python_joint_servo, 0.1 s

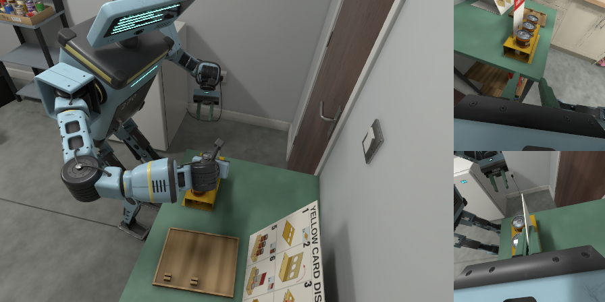R joints 112 48 -83 81 -41 75 -77, 549 -174 998, -17 81 -57, 98 21 1, 2. L joints 48 44 -28 141 -112 65 -8, 385 80 937, 28 -80 -53, -94 -34 1, 40. Torso joints 394. Base. Camera 789 -795 1723, -22 67 -71, 92 39 8
right.servo_j([1.960, 0.842, -1.448, 1.411, -0.711, 1.305, -1.341])
right.gripper.move(0.002)
left.servo_j([0.836, 0.761, -0.490, 2.461, -1.961, 1.128, -0.131])
left.gripper.move(0.040)
torso.move(0.394)
base.move(0.000, 0.000, 0.000)

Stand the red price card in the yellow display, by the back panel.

right.servo_j([1.950, 0.841, -1.449, 1.410, -0.715, 1.300, -1.349])
right.gripper.move(0.003)
